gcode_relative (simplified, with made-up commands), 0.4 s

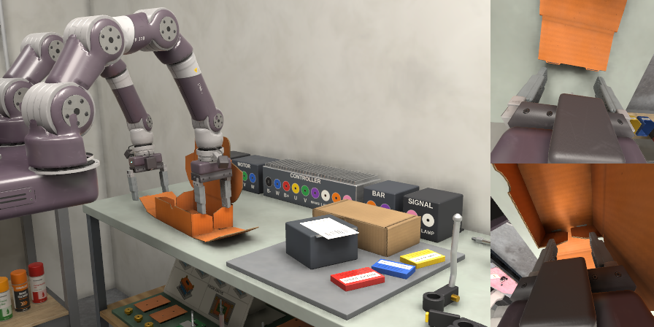R 465 -65 73, 2 0 -100, 100 -1 2, 64. L 461 304 33, 1 -17 -99, -100 2 -1, 93. Base. Camera -245 -1219 464, 56 80 -21, 81 -58 -3

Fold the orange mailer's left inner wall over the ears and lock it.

T1 G91 G1 X0.0 Y0.0 Z0.0 A0.0 B0.0 C0.0 S65.5
T2 G91 G1 X-0.1 Y-15.1 Z5.0 A0.0 B0.0 C0.0 S72.9
